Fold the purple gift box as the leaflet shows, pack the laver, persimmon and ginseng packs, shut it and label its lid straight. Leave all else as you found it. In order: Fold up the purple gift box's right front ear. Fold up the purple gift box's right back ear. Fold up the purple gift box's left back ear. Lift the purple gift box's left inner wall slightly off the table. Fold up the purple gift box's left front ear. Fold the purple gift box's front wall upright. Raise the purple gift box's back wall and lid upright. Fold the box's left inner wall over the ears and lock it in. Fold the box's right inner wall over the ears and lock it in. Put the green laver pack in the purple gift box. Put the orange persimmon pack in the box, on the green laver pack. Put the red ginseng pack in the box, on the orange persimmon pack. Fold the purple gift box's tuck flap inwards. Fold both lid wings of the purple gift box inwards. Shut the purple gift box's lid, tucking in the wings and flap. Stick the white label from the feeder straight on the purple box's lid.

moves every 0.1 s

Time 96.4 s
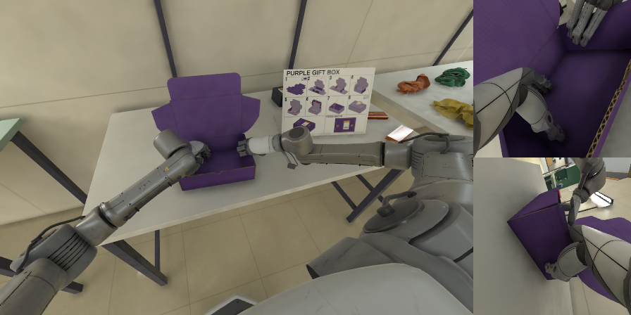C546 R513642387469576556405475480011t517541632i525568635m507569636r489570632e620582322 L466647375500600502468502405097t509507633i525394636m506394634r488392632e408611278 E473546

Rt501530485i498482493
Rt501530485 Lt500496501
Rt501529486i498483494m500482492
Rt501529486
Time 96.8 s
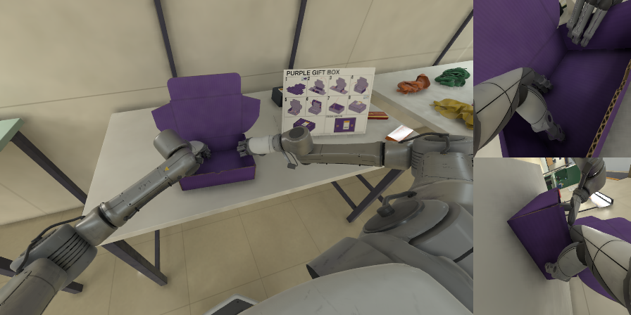C546 R513642388469576556405475480010t517541632i526567635m507568636r490570632e621582322 L466647375500600502468502405097t509507634i525394636m506394634r488392632e408611278 E473546

R498500499503501498500t500525488i498486495m500484493
R497502498507501491500t500523490i497489496m499485493r499492497 Lt500495501
R496504497510501487500t499520492i498491497m498486494
R496506497511501486500t499519492i498492497m498488494r500494498
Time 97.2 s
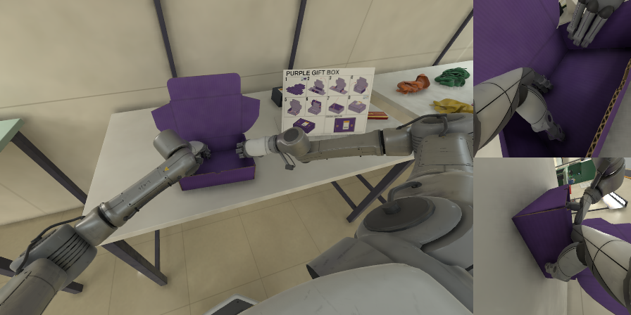C546 R513642388480573565402491480008t517541632i525565634m506565635r489566630e618573328 L466647375500600502468502405097t509507634i525394636m506393634r488392632e408611279 E473546

R498508498508501489500t499518493i499493498m499489495r500497499 Li500501500m501500501
R499509499505501494500t499518493i499494498
R499510499t501518493i499491497m500493497r500499500
R499511499502500500500t501519493i499491497m500492497
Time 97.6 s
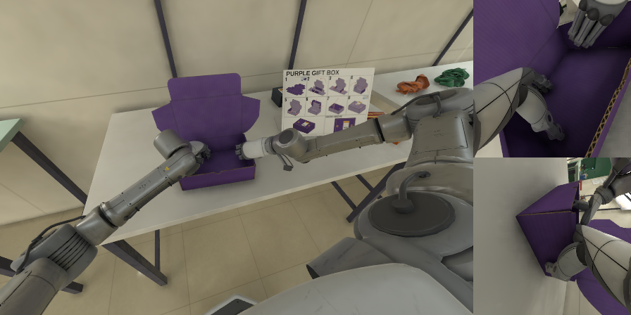C546 R513643388487571569402500481005t517542632i524563633m506563635r489564630e614563334 L466647375500600502468502405096t509506634i525395636m506393634r488392632e408611279 E473546

R499512498503499501500t501518493
R499513498504499501500t501518493 Lt500497500i500499500
R499515498505499501500t501518493
R499516498t501518493
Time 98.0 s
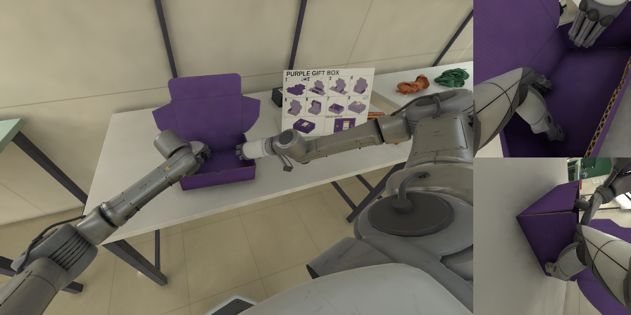C546 R513643388487571569402500482004t517542632i524562633m506563635r489564630e614563335 L466647376500600502468502405097t509506633i525394636m506392634r488392632e408611280 E473546

R499518498506498501500t501518493
R498519498t501517493
R499519498507498501500t501518493 Lm500501501
R499520498508497502500t501518493
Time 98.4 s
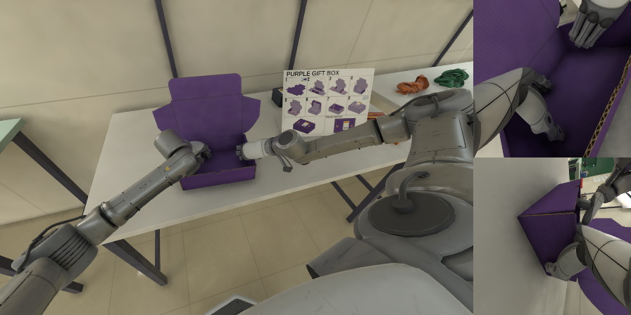C546 R514644389488571570401500483005t517542632i524562633m506563635r489564630e614563335 L466647376500600502468502405097t509505633i525393636m506392634r488392632e409611280 E473546

R498521498t501518493i499492497m500492497
R499520498508497502500t501518493r500499500
Rt501518493
Rt501518493
R499521497t501517494i499492498
Rt500508497i500496499m499496499 Lt500499501i500499500m500501501
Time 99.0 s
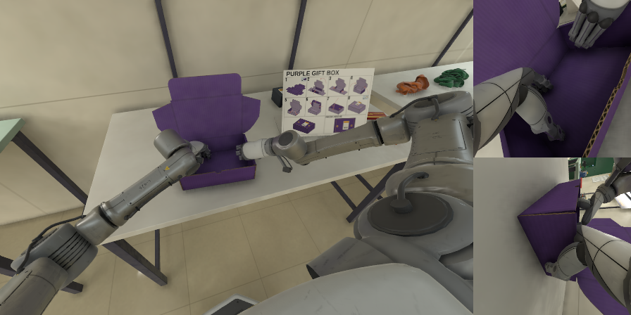C546 R513644389488570570401500483005t517542632i524562633m507563635r489564631e614564335 L466647376500600502468502405097t509506633i525393636m506392634r488392632e408611280 E473546

Rt500500499i500500499m499500500r500501500 L499514499t500502500i500497500m500498501r500497500
Rt500499500i500501500m500501500 L499513499t499504500i500495499m500496501r500495500
L499512499t499505499i500496499
R499517498505497501500t500499500i500501500m501501500r500502500 Lt499506499m501494501
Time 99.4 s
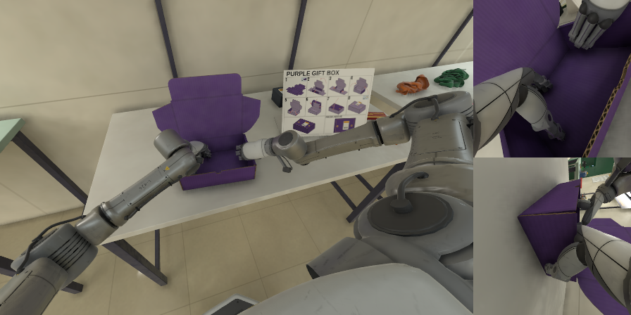C546 R513644389488570570401500483008t517539632i524564634m507564635r489565631e614564335 L466647376500600502468502405099t509506634i525389635m506392635r488388632e409611280 E473546

R499511498503497500500i500502500m500502500r500502500 L499511499t499506498m501493501
R498505499502496500500t499495500i500506500m500506499r500506500 L499494498t499506498m501492501
R497498501501497501500t498489501i500512501m500511499r500509500 L499469497
R497483499500497502500t498486501i500515501m500513500r500511501 L500446497e489474512
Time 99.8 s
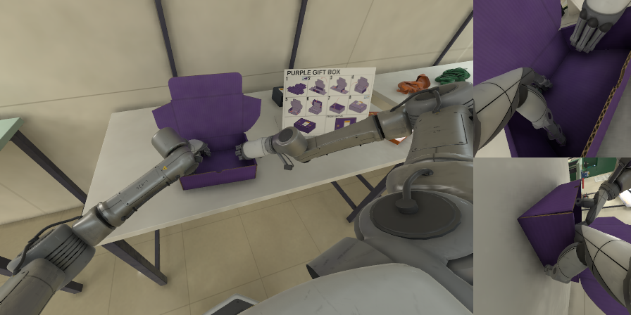C546 R514644387489574566402501482020t516534633i524570634m507571635r489571631e613559334 L466642374501600502468502405104t508512632i525387635m507385636r488387632e407609278 E473546

R498465494500498501500t497485501i500514501m500512500r500512501 L500437495t500499500m500502499
R500454491500499500500t498487501i501513501m499511501r500512500 L489445490501500500500t500498501m499503500
R501452491499500500500t498488501i501512501m499510501r500511500 L473462484503498499500
R505456495496505502500t498488500i500511500m500511500r500511500 L459479480504497499500
